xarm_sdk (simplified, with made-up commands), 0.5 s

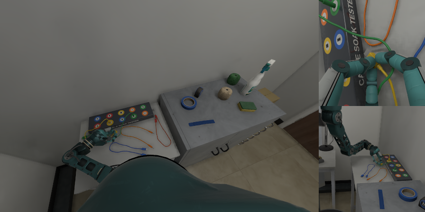R 476 202 43, 49 -51 -70, -49 50 -71, 5, tips 0 -2 150, 13 8 152, -14 8 151. Base. Camera 103 -17 735, 59 -14 -79, -23 -97 0
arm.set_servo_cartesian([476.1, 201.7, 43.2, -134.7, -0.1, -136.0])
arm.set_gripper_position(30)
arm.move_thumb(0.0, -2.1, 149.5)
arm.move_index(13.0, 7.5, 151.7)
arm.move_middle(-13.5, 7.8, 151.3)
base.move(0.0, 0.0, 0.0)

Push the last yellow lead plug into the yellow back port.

arm.set_servo_cartesian([474.9, 176.6, 78.0, -136.4, -0.1, -139.5])
arm.set_gripper_position(0)
arm.move_thumb(0.0, 10.1, 141.6)
arm.move_index(-7.4, -3.6, 138.8)
arm.move_middle(6.1, -3.4, 138.7)
